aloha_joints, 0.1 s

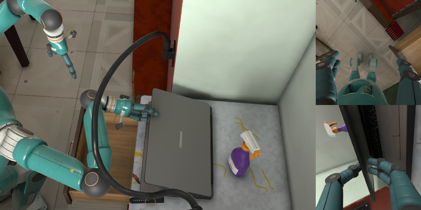R joints 74 100 -18 136 -148 107 102, 557 -444 854, 68 -66 -31, -8 35 -93, 8, tips 0 -19 143, 12 6 142, -12 7 142. L joints 144 37 -57 95 -71 111 7, 438 -38 858, 0 0 -100, 0 -100 0, 126, tips 0 75 145, 12 -74 147, -12 -74 147. Torso joints 167. Camera 44 -980 2032, 39 39 -83, 75 -66 4
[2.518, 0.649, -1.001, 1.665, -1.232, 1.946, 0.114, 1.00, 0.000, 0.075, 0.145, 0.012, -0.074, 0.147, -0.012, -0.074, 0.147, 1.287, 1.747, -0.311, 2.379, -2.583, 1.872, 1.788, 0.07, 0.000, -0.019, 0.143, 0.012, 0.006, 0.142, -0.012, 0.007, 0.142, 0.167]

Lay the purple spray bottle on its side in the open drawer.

[2.521, 0.649, -1.000, 1.664, -1.231, 1.947, 0.114, 1.00, 0.000, 0.075, 0.145, 0.012, -0.074, 0.147, -0.012, -0.074, 0.147, 1.263, 1.745, -0.292, 2.394, -2.512, 1.871, 1.817, 0.00, 0.000, -0.006, 0.139, 0.012, 0.005, 0.142, -0.012, 0.006, 0.142, 0.166]
